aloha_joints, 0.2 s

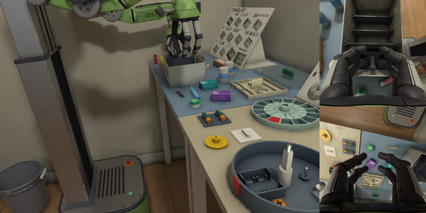R joints 22 -28 87 53 121 147 -4, 434 -339 997, 0 0 -100, -22 97 0, 24, tips 18 -20 147, 18 20 147, -18 20 147, -18 -19 146. L joints 2 -11 61 42 74 -117 35, 496 71 892, -5 -56 -82, -100 8 0, 29, tips 19 23 147, 18 -23 147, -18 -22 147, -18 23 147. Torso joints 785. Base. Camera 246 -1069 1147, 10 91 -41, 98 -16 -11
[0.037, -0.193, 1.069, 0.730, 1.290, -2.050, 0.615, 0.23, 0.019, 0.023, 0.147, 0.018, -0.023, 0.147, -0.018, -0.022, 0.147, -0.018, 0.023, 0.147, 0.386, -0.495, 1.526, 0.928, 2.116, 2.559, -0.069, 0.19, 0.018, -0.020, 0.147, 0.018, 0.020, 0.147, -0.018, 0.020, 0.147, -0.018, -0.019, 0.146, 0.785, 0.000, 0.000, 0.000]

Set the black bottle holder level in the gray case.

[0.035, -0.197, 1.066, 0.735, 1.286, -2.042, 0.611, 0.23, 0.019, 0.023, 0.147, 0.018, -0.023, 0.147, -0.018, -0.022, 0.147, -0.018, 0.023, 0.147, 0.386, -0.496, 1.527, 0.928, 2.116, 2.559, -0.069, 0.20, 0.018, -0.021, 0.146, 0.018, 0.020, 0.147, -0.018, 0.020, 0.147, -0.018, -0.020, 0.146, 0.785, 0.000, 0.000, 0.000]
